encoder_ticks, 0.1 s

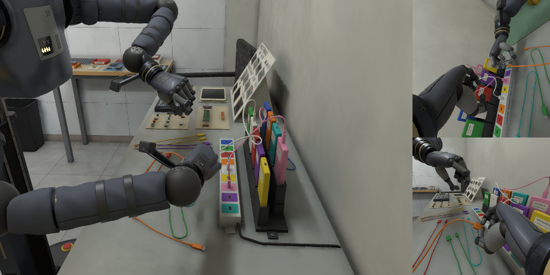R joints 19 32 -26 86 107 -63 -43, 475 -96 853, -26 68 -69, 59 68 44, 4, tips 17 33 106, 18 60 108, 6 45 63, -10 43 56, -22 42 51. L joints 87 36 -118 134 -2 -64 73, 454 23 940, 54 -3 -84, -53 76 -37, 14, tips 18 -26 106, 17 -68 108, 6 -43 74, -10 -40 66, -21 -39 60. Torso joints 704. Base. Camera 536 -781 1265, -3 90 -44, 100 4 1
2262,2416,1756,3030,3270,1327,1556,4,17,33,106,18,60,108,6,45,63,-10,43,56,-22,42,51,3035,2457,707,3569,2020,1317,2878,14,18,-26,106,17,-68,108,6,-43,74,-10,-40,66,-21,-39,60,704,0,0,2048

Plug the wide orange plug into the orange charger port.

2215,2359,1762,3035,3304,1372,1587,0,18,41,102,19,53,104,6,44,63,-11,43,56,-22,42,51,3025,2411,692,3557,1989,1330,2849,14,18,-26,106,17,-67,107,6,-43,74,-10,-40,66,-21,-39,60,705,0,0,2048
